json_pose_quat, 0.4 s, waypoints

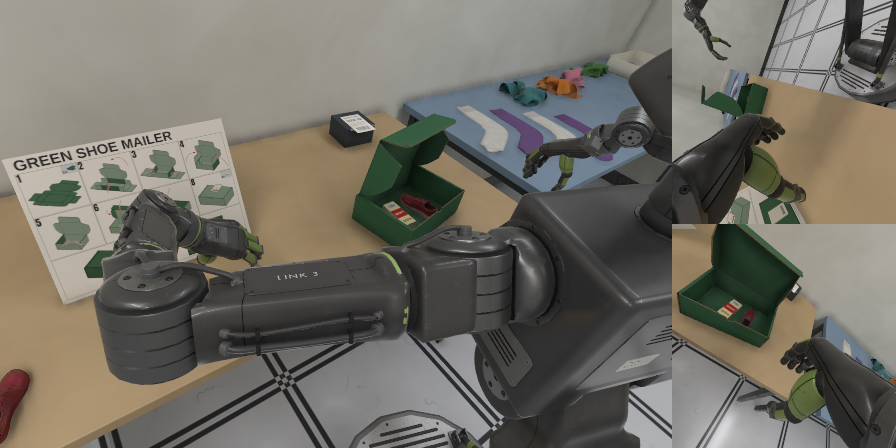R 436 -288 1000, -1 0 -100, 94 33 -1, 60, tips 15 9 124, 21 84 125, 4 85 125, -13 85 122, -28 87 109. L 371 469 898, 36 -2 -93, 4 100 0, 86, tips 14 4 124, 21 -98 125, 4 -97 125, -13 -98 122, -28 -98 106. Base. Camera -196 474 1516, 70 -27 -66, -26 -96 12
{"right": {"position": [0.436, -0.288, 1.000], "rotation": [0.003, -0.577, -0.816, 0.003], "gripper": 0.060, "thumb": [0.015, 0.009, 0.124], "index": [0.021, 0.084, 0.125], "middle": [0.004, 0.085, 0.125], "ring": [-0.013, 0.085, 0.122], "little": [-0.028, 0.087, 0.109]}, "left": {"position": [0.371, 0.469, 0.898], "rotation": [0.186, 0.021, 0.982, -0.004], "gripper": 0.086, "thumb": [0.014, 0.004, 0.124], "index": [0.021, -0.098, 0.125], "middle": [0.004, -0.097, 0.125], "ring": [-0.013, -0.098, 0.122], "little": [-0.028, -0.098, 0.106]}, "base": [0.000, 0.000, 0.000]}

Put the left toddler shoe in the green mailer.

{"right": {"position": [0.437, -0.287, 1.000], "rotation": [0.004, -0.577, -0.816, 0.003], "little": [-0.027, 0.087, 0.110]}, "left": {"position": [0.361, 0.555, 0.880], "rotation": [0.180, 0.081, 0.980, -0.012], "gripper": 0.087, "thumb": [0.015, 0.004, 0.124]}}
